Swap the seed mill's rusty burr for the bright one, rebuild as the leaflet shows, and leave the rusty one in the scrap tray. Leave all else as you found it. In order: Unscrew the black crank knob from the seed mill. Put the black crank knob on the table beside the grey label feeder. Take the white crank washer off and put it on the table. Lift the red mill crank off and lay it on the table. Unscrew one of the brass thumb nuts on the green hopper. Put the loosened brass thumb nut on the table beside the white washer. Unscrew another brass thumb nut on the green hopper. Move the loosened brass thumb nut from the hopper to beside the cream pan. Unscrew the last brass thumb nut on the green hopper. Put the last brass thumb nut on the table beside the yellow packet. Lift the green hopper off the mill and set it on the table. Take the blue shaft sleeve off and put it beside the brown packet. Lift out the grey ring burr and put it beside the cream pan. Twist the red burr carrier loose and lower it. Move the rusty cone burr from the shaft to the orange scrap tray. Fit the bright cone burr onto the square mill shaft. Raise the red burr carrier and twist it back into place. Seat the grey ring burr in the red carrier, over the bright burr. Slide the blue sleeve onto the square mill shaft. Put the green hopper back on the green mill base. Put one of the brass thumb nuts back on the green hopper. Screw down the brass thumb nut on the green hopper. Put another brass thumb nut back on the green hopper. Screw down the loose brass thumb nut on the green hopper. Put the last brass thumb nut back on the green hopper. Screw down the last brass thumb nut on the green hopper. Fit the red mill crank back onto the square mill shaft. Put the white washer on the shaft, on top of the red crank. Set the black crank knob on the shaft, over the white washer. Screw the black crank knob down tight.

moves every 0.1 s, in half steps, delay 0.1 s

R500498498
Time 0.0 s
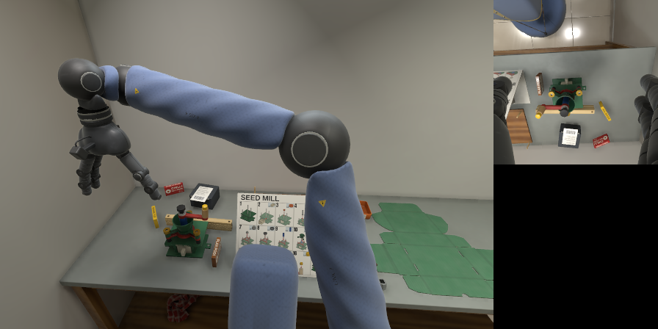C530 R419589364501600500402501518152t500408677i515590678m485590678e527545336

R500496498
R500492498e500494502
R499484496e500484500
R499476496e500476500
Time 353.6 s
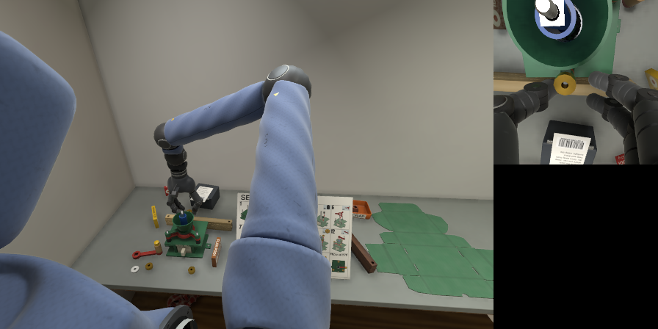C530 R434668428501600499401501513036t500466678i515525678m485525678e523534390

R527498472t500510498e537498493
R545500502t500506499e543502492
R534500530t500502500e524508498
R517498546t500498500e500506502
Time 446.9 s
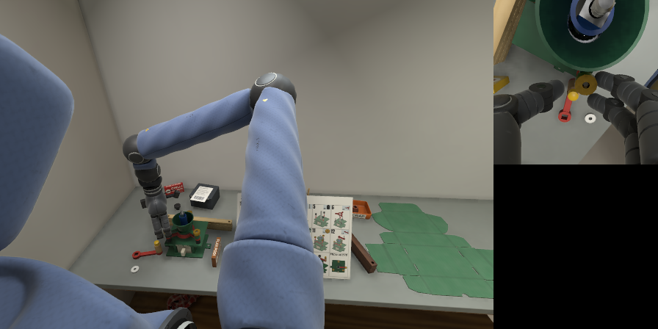C530 R416669404501600499538499407030t500474677i515529679m485524678e513539394

R528498474m500501500
R542498508i500499500
R553500521
R552500517t500506499i500501501
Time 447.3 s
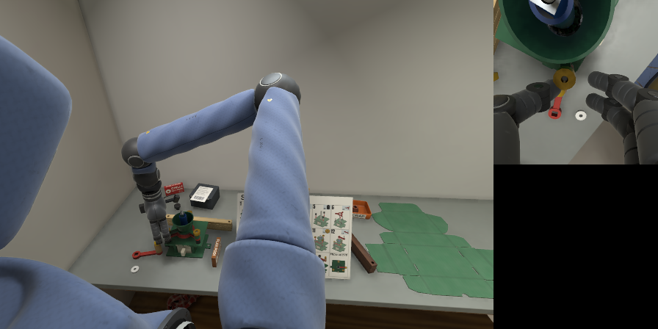C530 R421669401500600499538499408035t500467678i515524678m485525678e521539393

R508498513t500509498e502498500
R461498511500496500500t500508498e458498506
R457498508502476498500t500502499
R480498502502460498500
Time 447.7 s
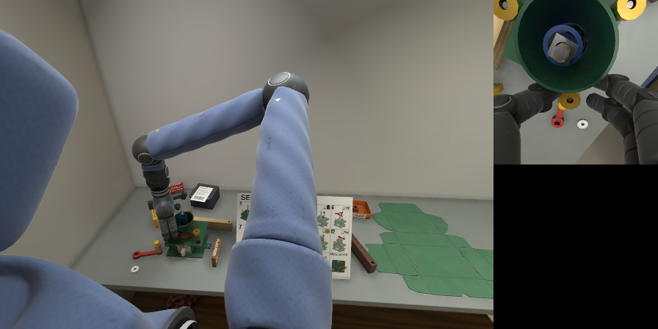C530 R421669404500600499541499409027t500475676i515525678m485525678e517538393

R498498498500472500500t500498501
hold
hold
hold
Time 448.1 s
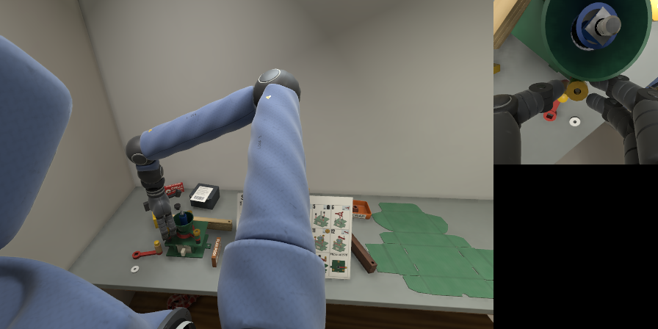C530 R420669405501600499556499417029t500474677i515525678m485525678e517537392

Rt500505500i500495500m500496500
Ri500494500m500495500
Rt500506500
Rt500506500i500494500m500495500
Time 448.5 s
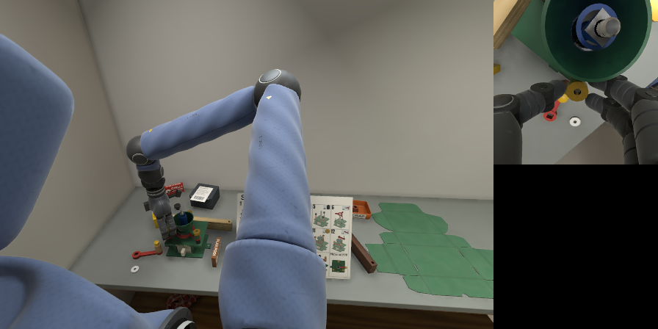C530 R420669405501600499556499417021t500477677i515521678m485522678e517537392

Rt500501500i500494500m500495500
Rt500500499i500499499m500495500
R498498498t500509497i500493498m500495499
Rt500525489i500482492m500485493
Rt500538480i500472487m500475488
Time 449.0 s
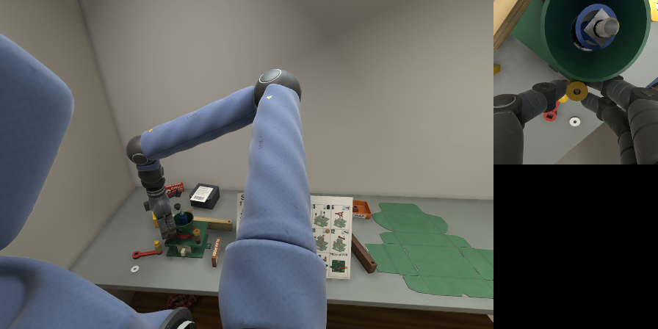C530 R420669405501600499556499417017t500479677i515519679m485518678e517537392

Rt500540476i500468484m500471485
R500496498500504500500t500539477
R502496498500532500500t500538478m500473487
R504496497502564500500i500467484m500476488
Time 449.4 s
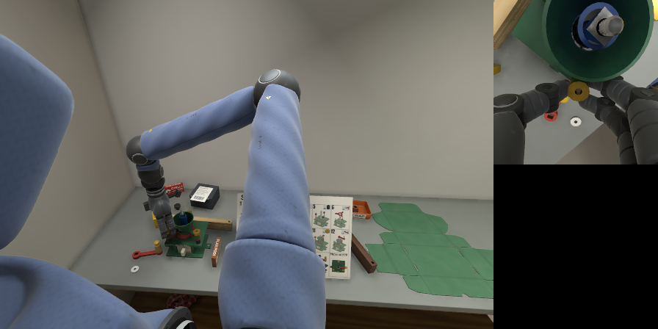C530 R420669405501600499552499415012t500482676i515518678m485514676e517538393

R504496497502578500500
R501496496500576500500e511522506
R499496496500546500500i500472486m500474488
R497496496500516500500
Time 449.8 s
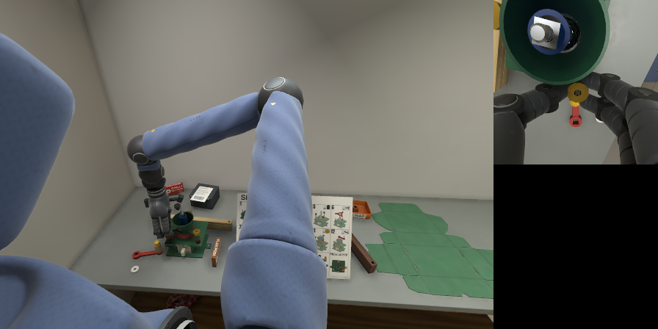C530 R421669405501600499502499400010t500482676i515514677m485515677e519542394

R497496496500504500500
hold
Rt500530485i500479490m500480491
Rt500511496i500493497m500493497
Rt500499500i500501500m500501500
Rt500498500i500502500m500502500
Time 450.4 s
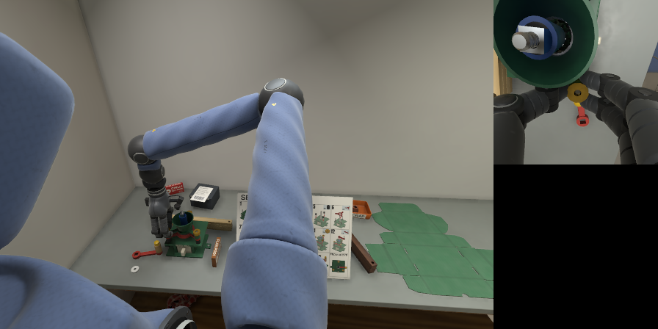C530 R421669405500600499499499400013t500480676i515515678m485517677e520542394

Rt500497500i500503500m500503500
Rt500497500i500504500m500504500
Rt500495500i500509500m500507501
Rt500495500
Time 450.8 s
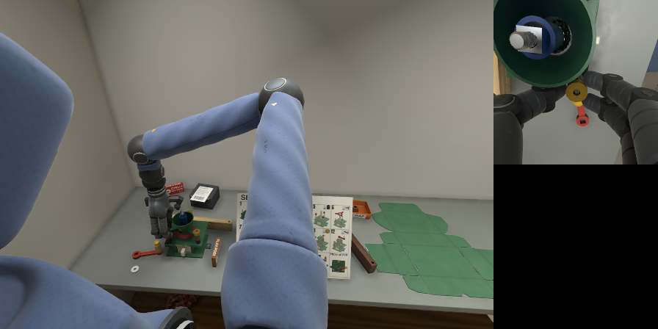C530 R421669405501600499499499400022t500476677i515520678m485521677e520542394

Rt500497500i500505500
hold
R498498498500494500500t500501500
R498498498500466500500
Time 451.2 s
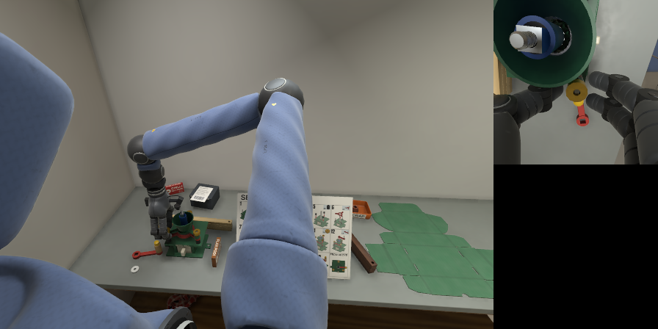C530 R421669405500600499501499400029t500473677i515525678m485525678e520542394

R498498498500438500500
R498498498500424500500
R500498498500426500500
R498498498500456500500e493484495
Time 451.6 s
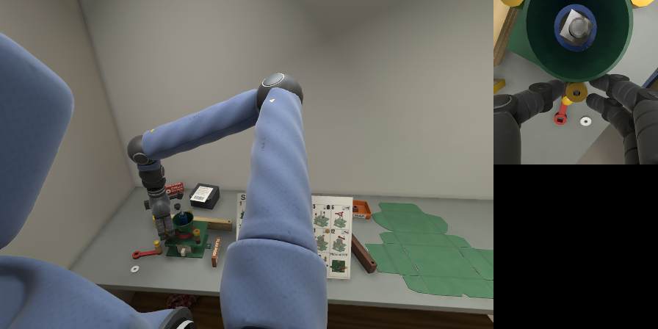C530 R421669405500600499551499414028t500474677i515525678m485525678e518538393

R498498498500486500500
hold
hold
hold
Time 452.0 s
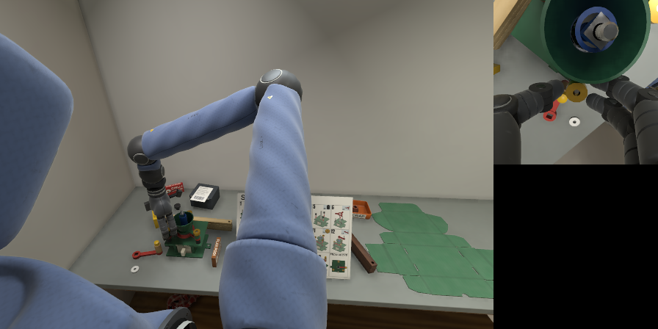C530 R421669405500600499556499417028t500474677i515525678m485525678e518537392

Rt500504500i500497500m500496500
Rt500505500i500496500
Rt500505500i500496500m500495500
Rt500505500i500496500m500495500
Rt500499500i500496500m500495500
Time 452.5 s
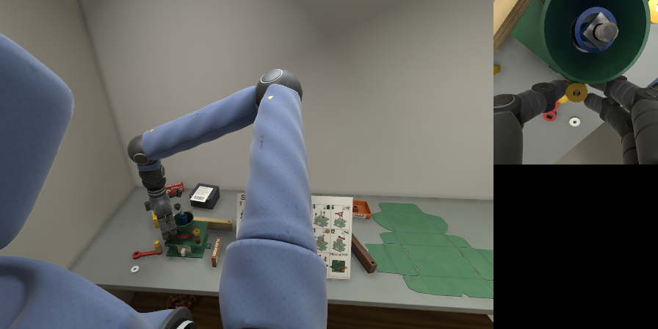C530 R421669405500600499556499417021t500478677i515521678m485521678e518537392

Ri500496500m500495500
Ri500496500m500501500
Ri500496501m500501500
Rt500501500i500496500
Rt500506498i500496499m500495499
Rt500516494i500489495m500487496
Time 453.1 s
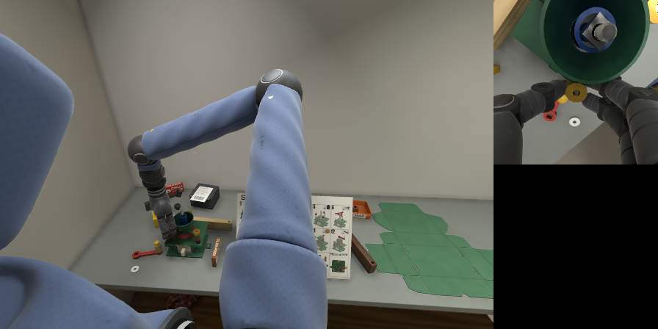C530 R421669405500600499556499417018t500477677i515516679m485518678e518537392

Rt500520492i500486494m500485494
R498498498500504500500t500522490i500484492m500483493
R498498498502534500500t500525489i500482492m500481492
R497498496502564500500t500528486i500479490m500478490
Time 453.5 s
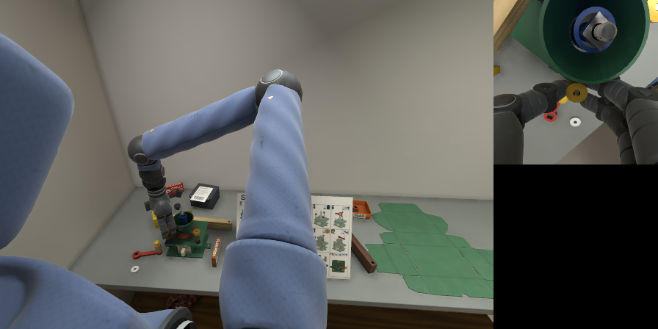C530 R421669405500600499546499411013t500479676i515514677m485517678e518538393

R495496497500576500500t500532484i500478490m500474488
R495496497500574500500t500535480i500476488m500471486e507524507
R495496497500548500500t500537479i500476488m500469485
R491496498500518500500i500480490m500465483
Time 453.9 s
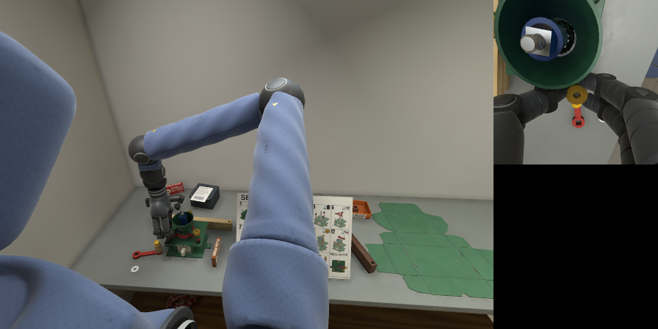C530 R422669405500600499500499400009t500481675i515507675m485519678e520543394

Ri500483491
hold
Rt500528486i500487494m500472488
Rt500510496i500496498m500490497
Rt500499500i500501500m500501500
Rt500498500i500502500m500502500
Rt500497500i500503500m500503500
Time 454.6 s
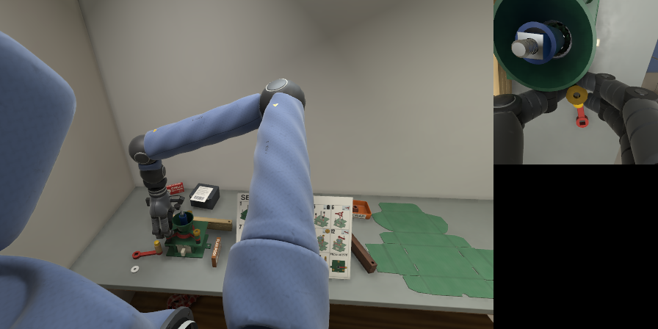C530 R422669405501600499499499400013t500479676i515509675m485521679e520543394

Rt500497500i500504500m500503500
Rt500492500i500516501m500506499
Ri500521502
R489496496t500496501i500524503
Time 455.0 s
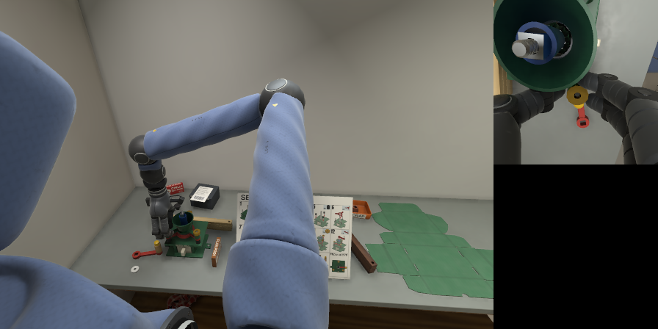C530 R421669405500600499499499400028t500472676i515520676m485526678e520543394

Ri500513502m500501500
Ri500501501
R500492498i500496500
R500484498i500495500
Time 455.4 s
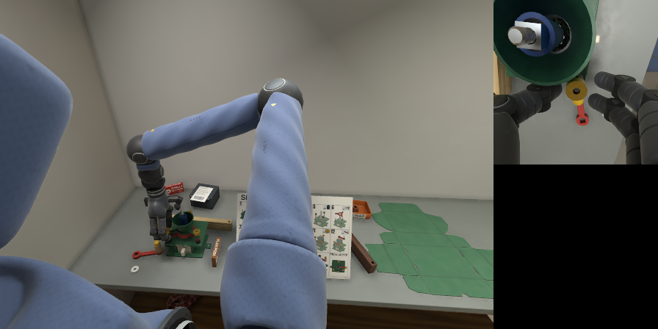C530 R420669404500600499499499400034t500471677i515530678m485527678e520543394

R498470498
R496458499
R495448497
R491446496
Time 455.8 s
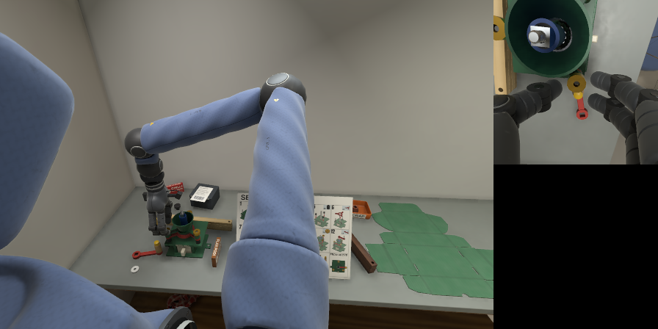C530 R420660405500600499499499400033t500472677i515527678m485527678e521537392

R478464494500496500500
R464492493500492500500
R449522491500488500500e449510510
R439546489500484500500
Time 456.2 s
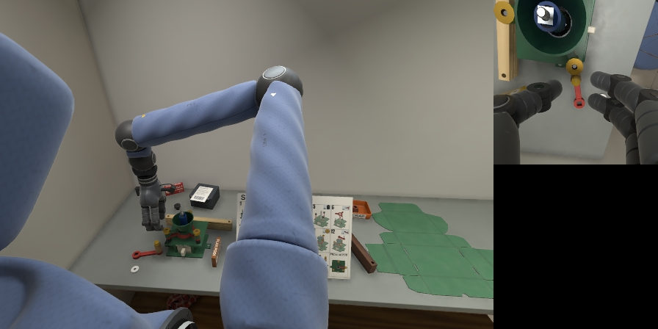C530 R413658403500600499504499400033t500472677i515527678m485527678e514536392

R432564486500482500500
R434578486500482500500
R449582489502486500500
R468582492502492500500
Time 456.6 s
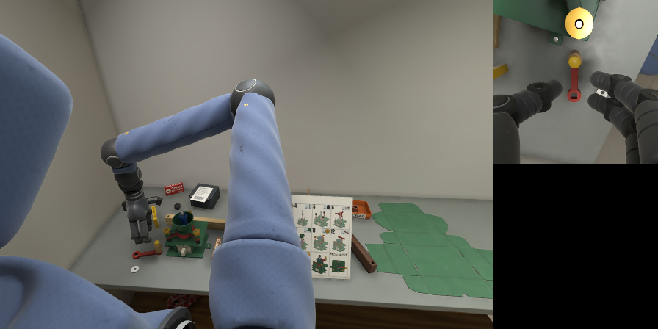C530 R400675401501600499517499402033t500472677i515527678m485527678e498546396

R485566495500496502500
R497548496
R500532498e499520504
R500518498
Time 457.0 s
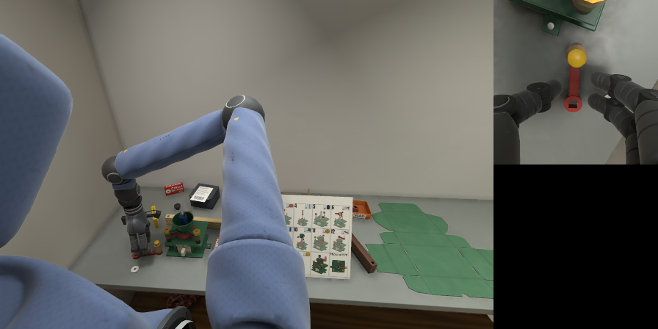C530 R398687401500600499519498402033t500472677i515527678m485527678e495554398

R500508498502500500500
hold
hold
hold
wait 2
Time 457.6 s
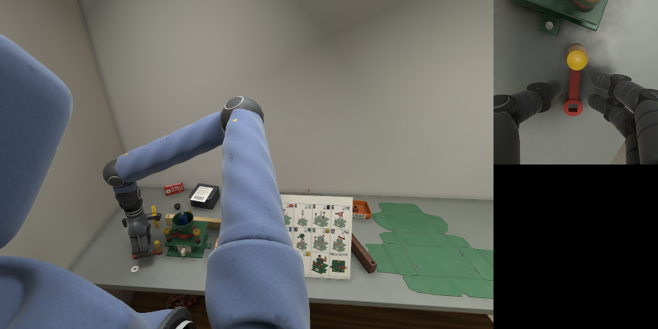C530 R398688401501600499519499402033t500472677i515527678m485527678e495555398

R502496498
hold
hold
hold
R498508498t500505500i500496500m500496500
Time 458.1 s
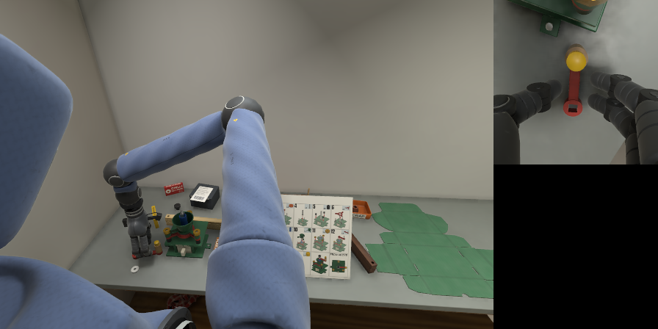C530 R399688400500600499519499402033t500472677i515527678m485527678e495555398

R498518500
R500524500t500505500i500496500m500496500
R500526498t500503499
R500522498t500512496i500491498m500491498
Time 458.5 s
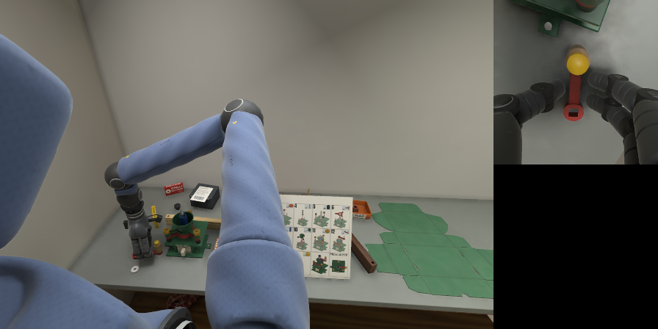C530 R399693401501600499519499402024t500477677i515523678m485523678e494559399

R500512498t500503499i500498500m500498500
R500504498t500509497i500493498m500494498
Rt500493502i500503501m500503501
Rt500492503
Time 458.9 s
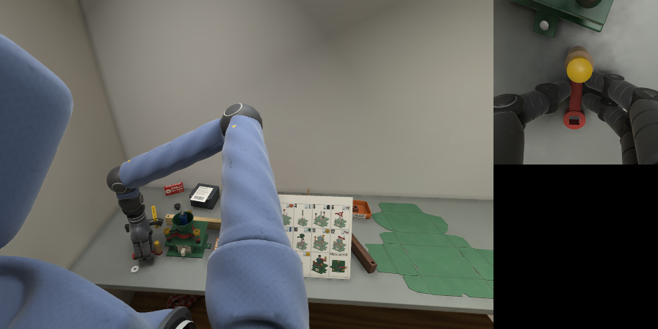C530 R399695401501600499519499402012t500483674i515518677m485519677e494560399

Rt500491503
Rt500501502i500498501m500498501
Rt500504500i500496500m500496500
Rt500505500
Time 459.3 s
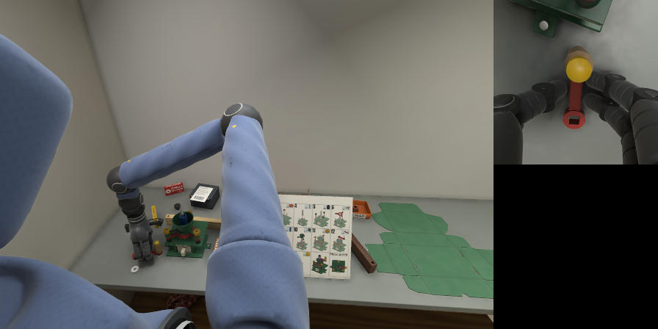C530 R399695401500600499519499402019t500478677i515520678m485520678e494560399

Rt500506499i500495500m500495500
Rt500505500i500495500m500495500
Rt500501500i500501500m500501500
Rt500514494i500490496m500490496
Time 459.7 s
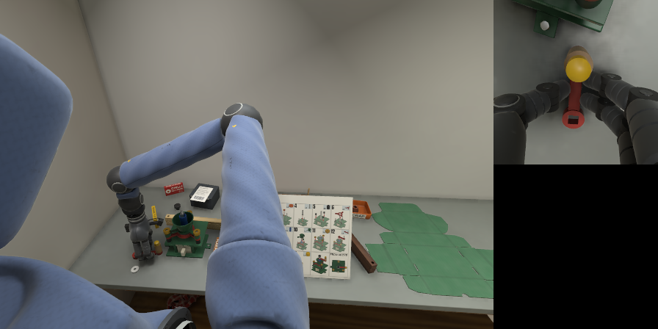C530 R399695401500600500519500402012t500482677i515517679m485517678e494560399

Rt500528485i500479490m500479490
Rt500538477i500470485m500470485
R498496498t500536478
R500494498t500531482i500473487m500473487
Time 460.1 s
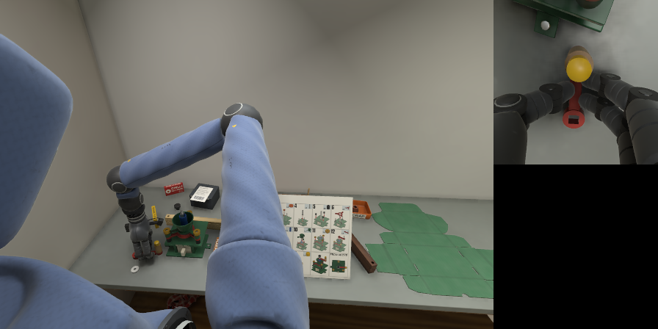C530 R399694401500600499519499402000t500491673i515510675m485510675e494559399

R500488498
R500478498
R498472498t500528482i500477488m500477488
R498474498
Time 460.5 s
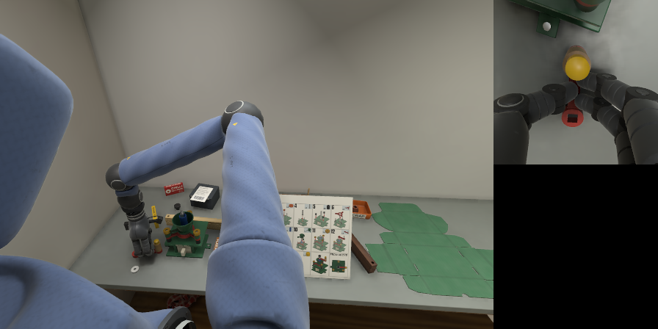C530 R399691401500600499519499402000t500491673i515510675m485510675e495557399

R500484498
R500494498
hold
hold
R500484498
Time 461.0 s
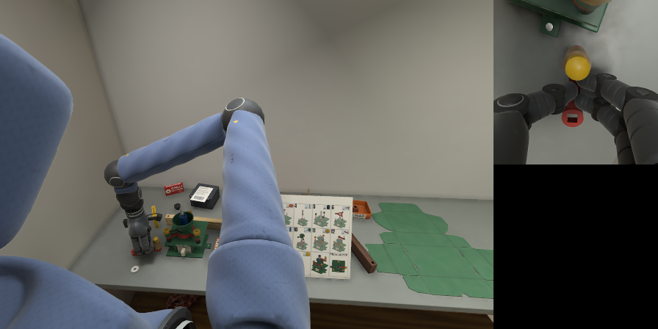C530 R399689401500600499519499402000t500491673i515510676m485510675e495556399

R502470498500502500500
R504452499500504500500
R508436500500506498500e515458491
R510414500500508498500e520444486
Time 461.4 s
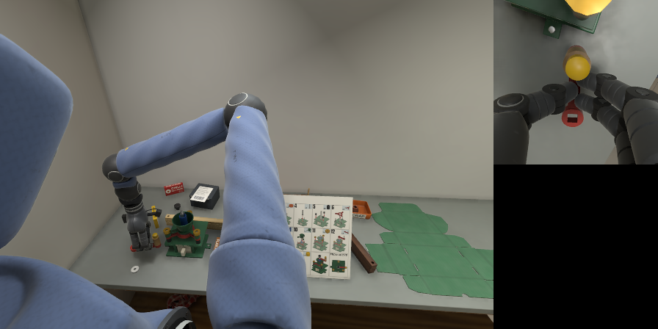C530 R400680401501600499516499401000t500491673i515510676m485510675e498549397

R510402500500508500500e528442485
R516398501498508500500e533442482
R529400505498508500500e539440478
R549408509498508498500
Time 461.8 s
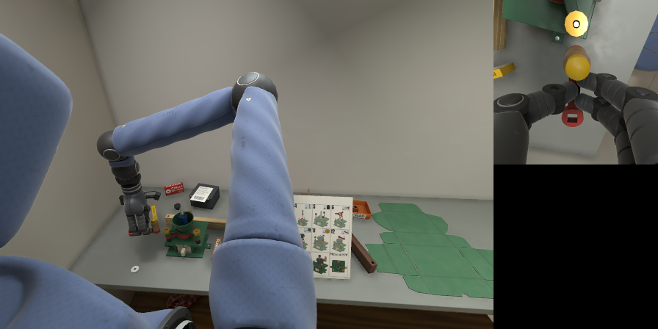C530 R404658402500600499510499401000t500491673i515510676m485510675e506535393

R563418512500508498500e567448475
R572430513500508500500e564426461
R578436516498510500500e567428457
R588456516498510498500e577462467
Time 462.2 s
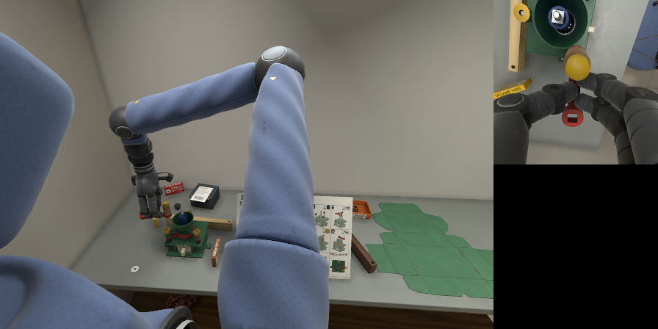C530 R420642405500600499503499400000t500491673i515510676m485510675e521520385

R593482519500508498500e583494478
R589502520500508498500e576504484
R581512517500508498500e567510487
R559512511e549512491
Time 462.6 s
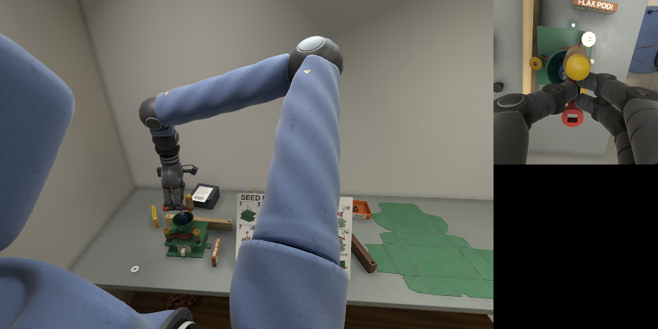C530 R440641409500600498497498400000t500491673i515510676m485510675e538520380

R542510506500504498500e535510493
R525504503
R515500503
R508500500
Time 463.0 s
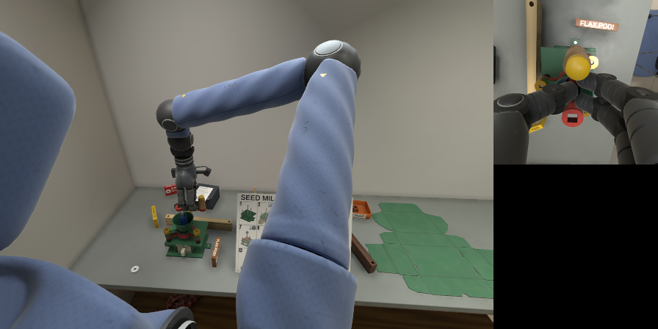C530 R448643411501600498495498400000t500491673i515510676m485510675e544521379

hold
hold
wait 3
R496498499
hold
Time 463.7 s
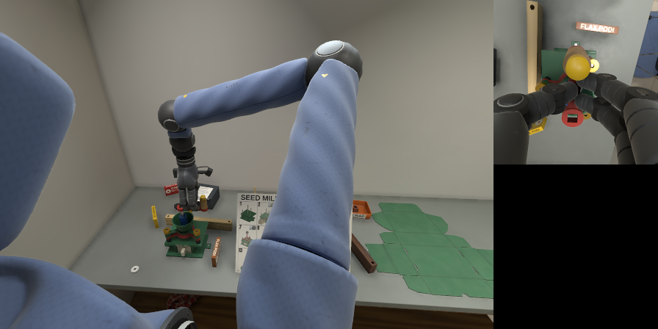C530 R448643411501600498495498400000t500491673i515510676m485510675e544521379

hold
hold
R495506497
R493514497
